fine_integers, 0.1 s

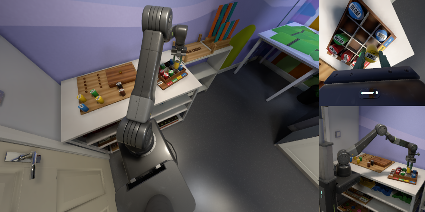R 515 -504 147, -1 0 -100, -55 -84 1, 40. Base. Camera -107 -34 720, 46 -22 -86, -44 -90 0
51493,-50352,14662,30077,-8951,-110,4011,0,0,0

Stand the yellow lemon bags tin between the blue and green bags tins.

51510,-50611,14055,30040,-8933,-89,137,0,0,1
